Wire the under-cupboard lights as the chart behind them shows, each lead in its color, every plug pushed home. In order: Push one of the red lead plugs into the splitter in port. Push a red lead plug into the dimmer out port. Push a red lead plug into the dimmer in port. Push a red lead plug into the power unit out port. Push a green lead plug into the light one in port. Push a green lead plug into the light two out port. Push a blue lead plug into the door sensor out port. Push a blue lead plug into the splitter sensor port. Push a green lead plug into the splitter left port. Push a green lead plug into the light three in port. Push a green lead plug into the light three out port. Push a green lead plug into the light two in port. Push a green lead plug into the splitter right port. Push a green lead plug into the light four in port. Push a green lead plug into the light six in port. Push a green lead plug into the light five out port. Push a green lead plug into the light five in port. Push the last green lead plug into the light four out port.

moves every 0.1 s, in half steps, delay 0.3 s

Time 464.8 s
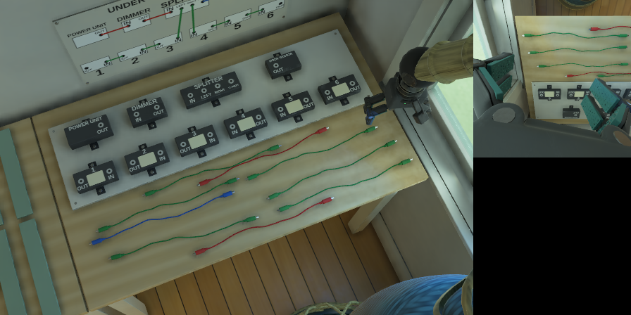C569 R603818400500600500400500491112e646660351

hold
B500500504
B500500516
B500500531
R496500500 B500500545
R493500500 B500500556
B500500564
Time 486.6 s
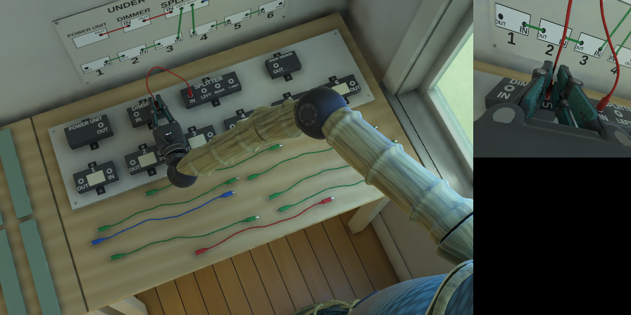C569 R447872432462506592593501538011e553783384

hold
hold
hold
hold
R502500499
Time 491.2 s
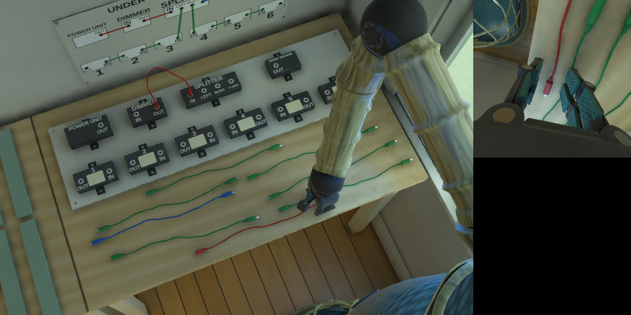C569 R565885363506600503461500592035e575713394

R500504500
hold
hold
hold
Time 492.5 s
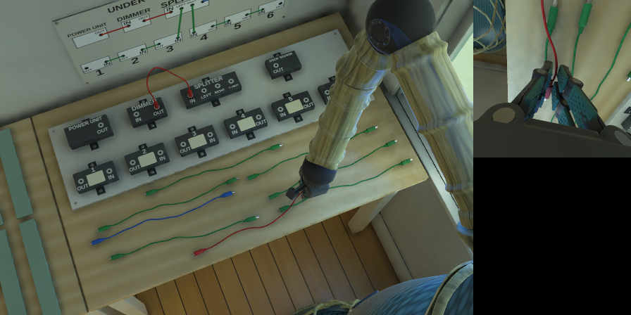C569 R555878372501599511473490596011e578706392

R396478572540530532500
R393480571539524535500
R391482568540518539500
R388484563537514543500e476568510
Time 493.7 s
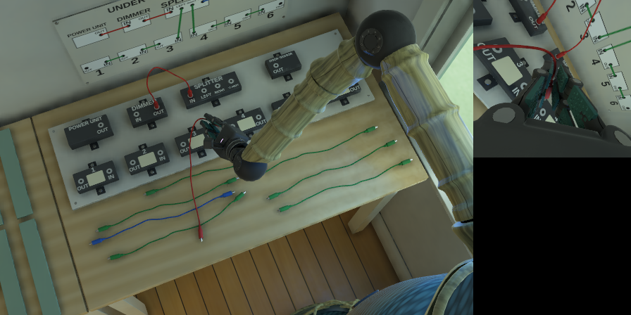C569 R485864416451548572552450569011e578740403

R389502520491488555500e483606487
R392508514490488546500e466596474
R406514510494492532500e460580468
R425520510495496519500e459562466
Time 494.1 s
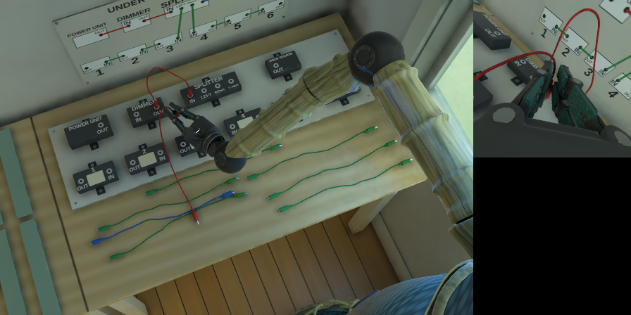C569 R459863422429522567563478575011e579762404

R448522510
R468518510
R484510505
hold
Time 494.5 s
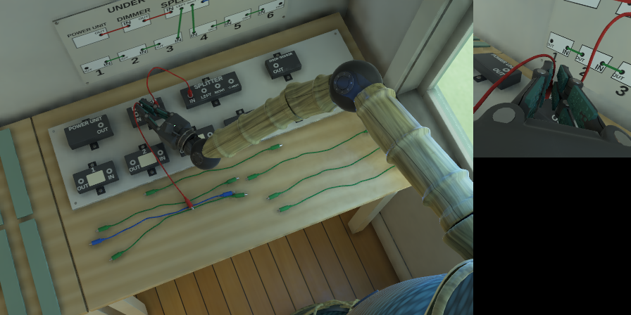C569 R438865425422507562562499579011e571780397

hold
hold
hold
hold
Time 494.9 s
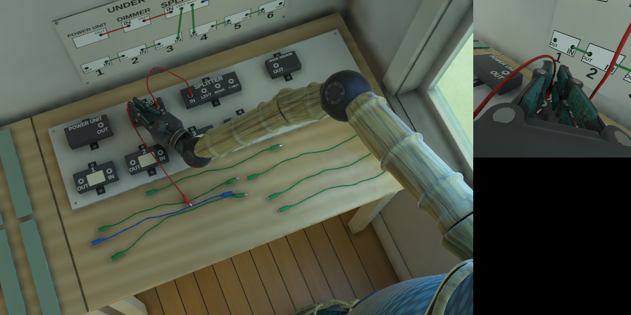C569 R433868427421506561562500579011e568783395

R499510498
R499518498
R499520498
R500516500
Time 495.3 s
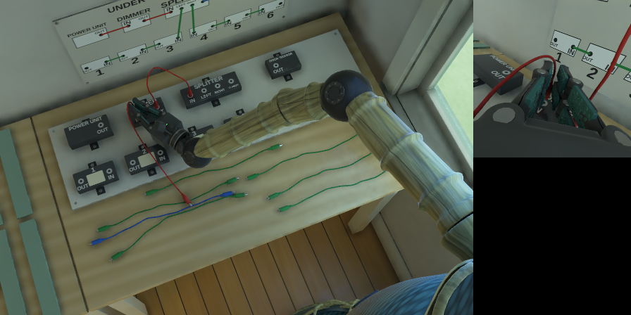C569 R433868427421507561561500579011e567783395

R499522498
R499528498
R499528498
hold
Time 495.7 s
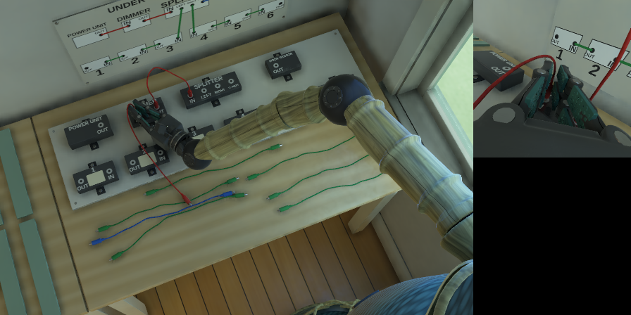C569 R433870427421506561562499579011e567786394

R499512498
R499504498
R499502498
hold
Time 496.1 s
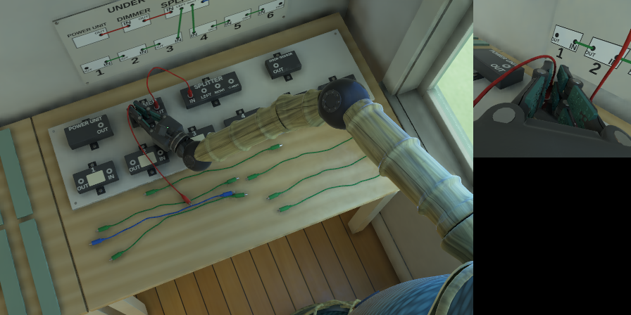C569 R433872427421504562562499579011e566788393

hold
R499502498498498501513
hold
hold
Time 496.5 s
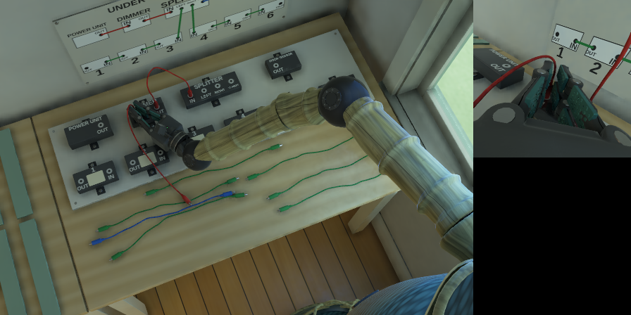C569 R433872427421506562562499579011e566787393

hold
R502500499
R503500498
R509500495
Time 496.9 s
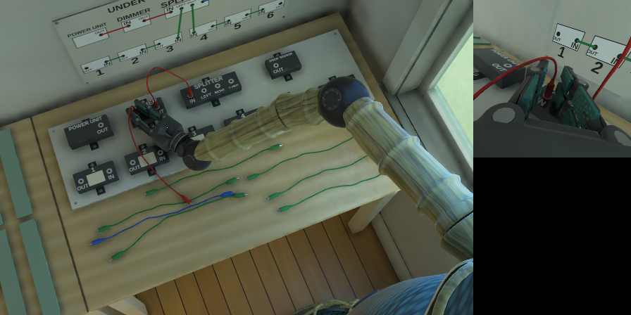C569 R433872427421506561561500579024e567788393

R514500489
R517494485
R517482485
R531470474495504496500
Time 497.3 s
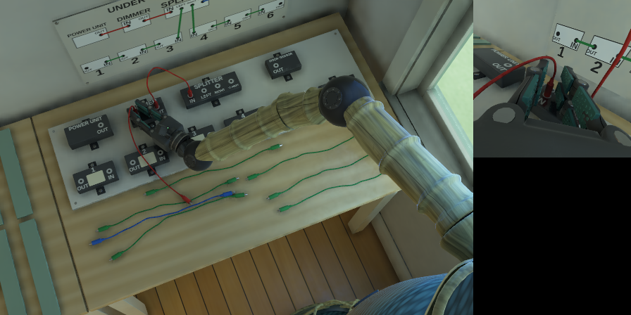C569 R433872427421506561561500579024e567787394

R558462453483508491500
R573460442467512485500e551418542
R574470444452518478500e544410534
R564480447443518471500
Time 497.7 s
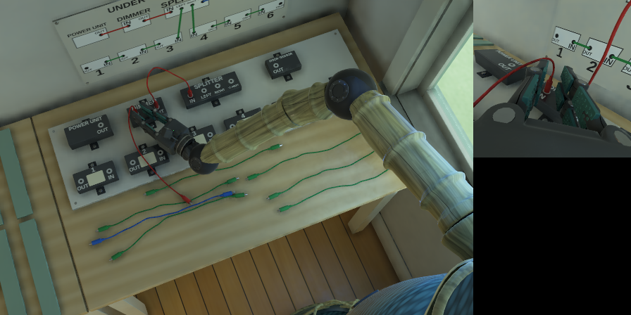C569 R438870423421507561561500579024e571782397

R554490451441512468500
R547496458443506467500
R539496465449500465500
R534498468454496467500
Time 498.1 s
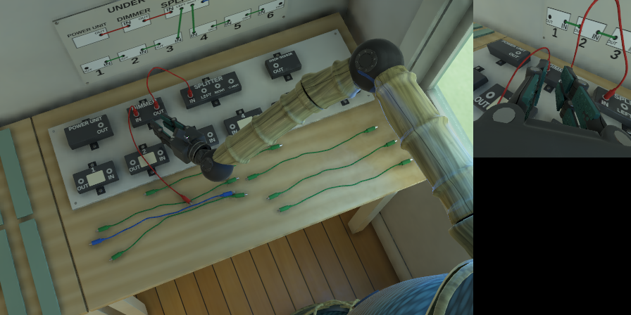C569 R455862410433540562572514568024e582764405

R529500471462492467500
R528502474468490466500e481432484
R527502475469488465500e494474494
R528506476470486462500e511516507
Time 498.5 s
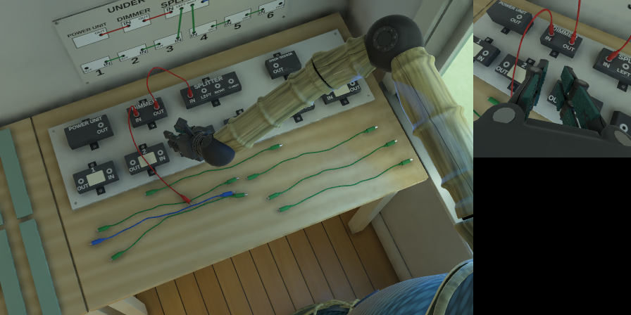C569 R464862403446572544576519562024e585746406

R535510472471482456500e507532508
R540512466474480453500e487528498
R538514463479482457500
R534516463484486465500
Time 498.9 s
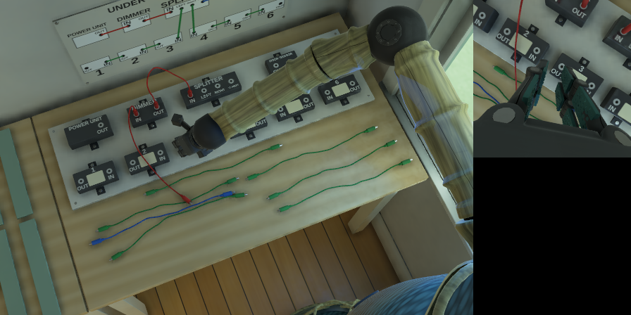C569 R471863396468593519576513564024e585739405

R528516474492492479500
R523516484
R514510492
hold
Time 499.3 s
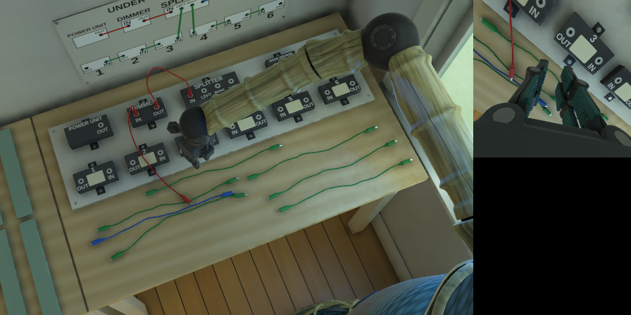C569 R480866389496600502569501572024e582744405

hold
R482502483
R464506463500500500503
R446516446499498498500
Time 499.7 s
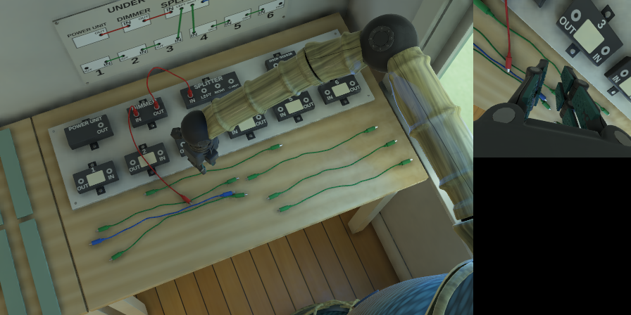C569 R483868387500600501568500573024e582745405

R437526435499498498516
R442530439
R452530452501498502500
R470528469
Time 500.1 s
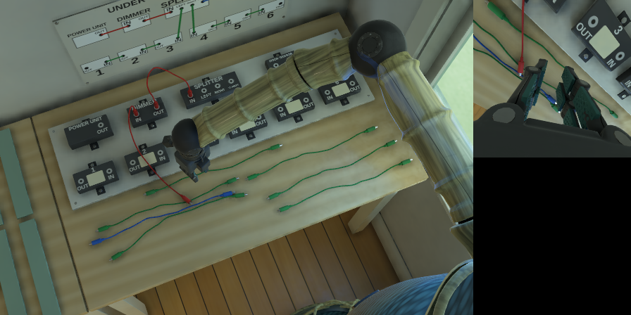C569 R478869382500600501568500573028e574747401

R484524482
R494514494
hold
hold
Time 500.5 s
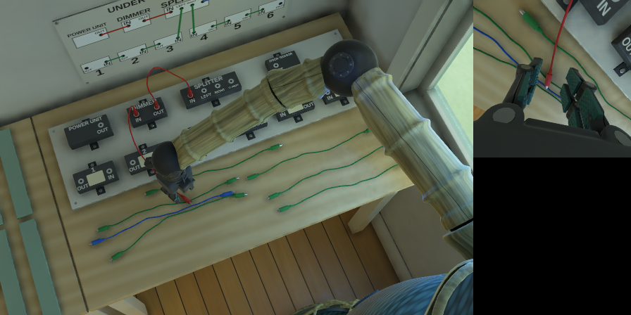C569 R466877369501600500567499574042e562753395

hold
R501516502494496494478
R503530505489492490500
R501530506493494492500
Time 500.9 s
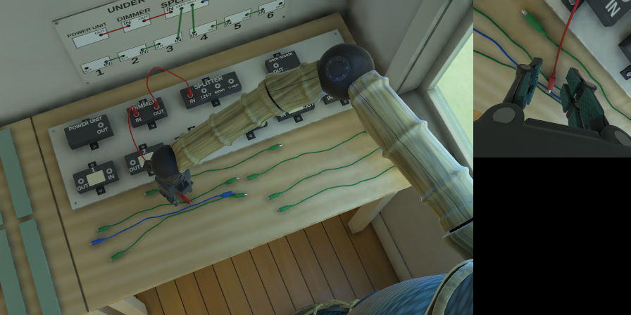C569 R465878368500600501567500574042e561755394

R500522504498498497500
R502516499
R502514499
R500510500
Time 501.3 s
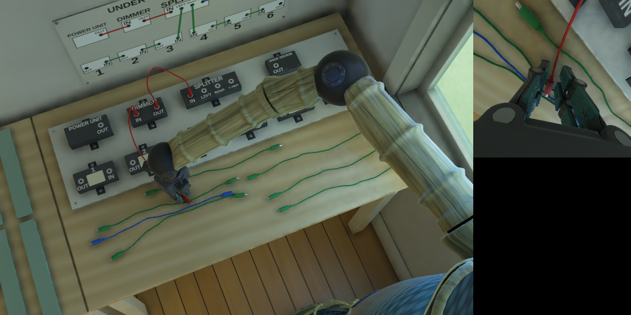C569 R465884370506600496564500577020e561761394

R500508500500500500480
hold
R500500500
hold
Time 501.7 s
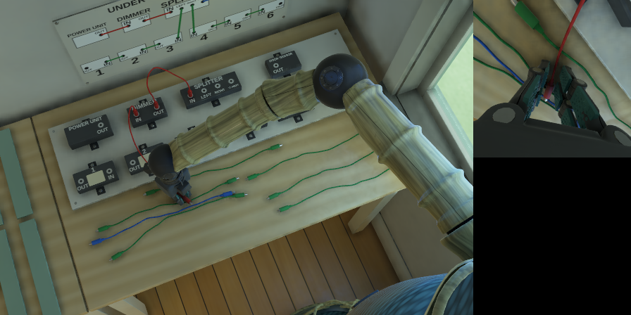C569 R465887369506600495564500577020e560763393

hold
hold
hold
R495478503501500502500
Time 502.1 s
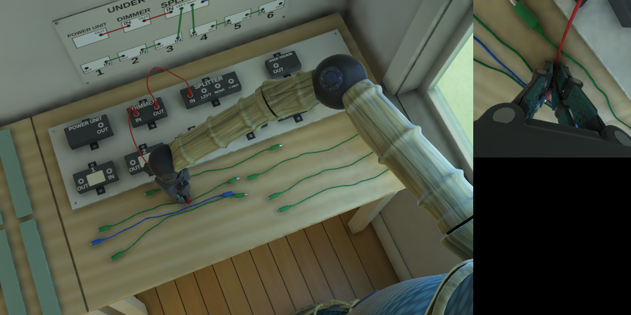C569 R465887370506600495564500577011e560764393

R489454509503502505500
R474440523509510523500
R462440534517516539500
R454448540522520548500
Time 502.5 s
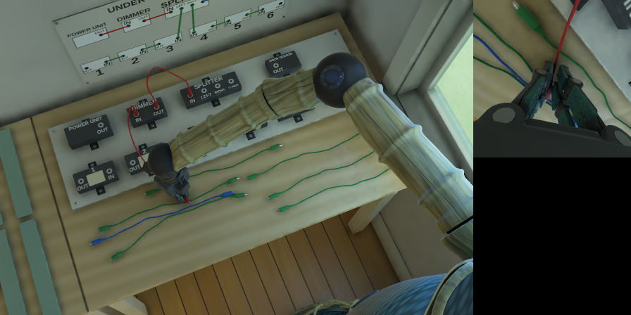C569 R465885370505600496564500577011e560762393

R450458542525522550500e508444502
R451468539528520546500e501464497
R453472538532516541500e490480492
R455478538534514540500e490506495
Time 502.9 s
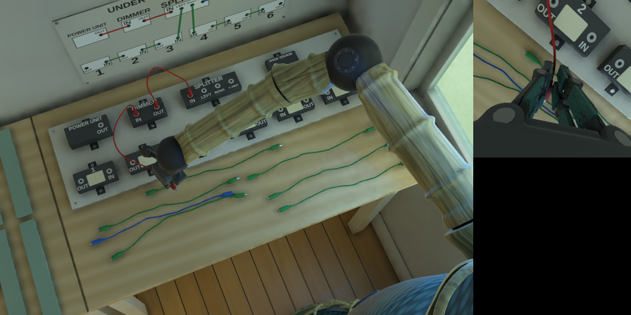C569 R457873376481598508571508570011e565749396

R452480541537512538500e492534498
R448482545542510538500
R444482550549508538500
R439482553556502539500
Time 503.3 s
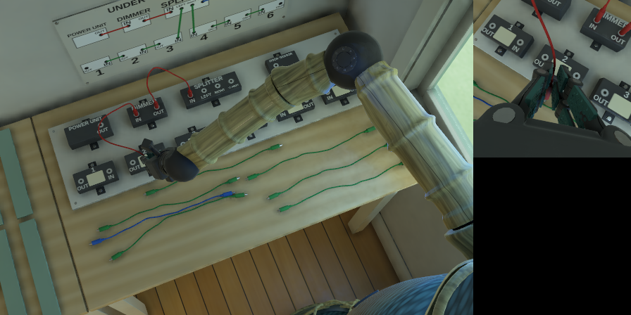C569 R446866386451580535575518563011e564745395

R433486555560496538500e462580472
R431490556562490537500e461582465
R431496553556486534500e460584461
R434504554548486529500e459586455
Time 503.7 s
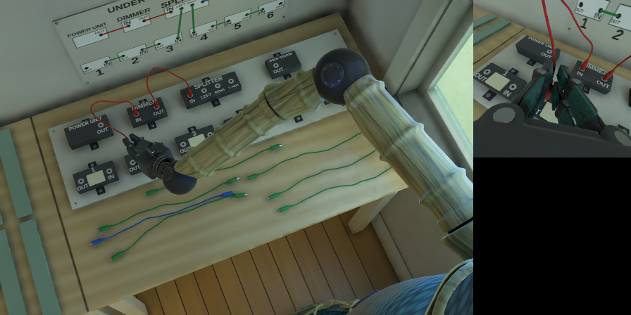C569 R432862398435546560572515567011e560758393

R439510551536488521500
R446518542522492513500
R459520532510496505500
R471520522
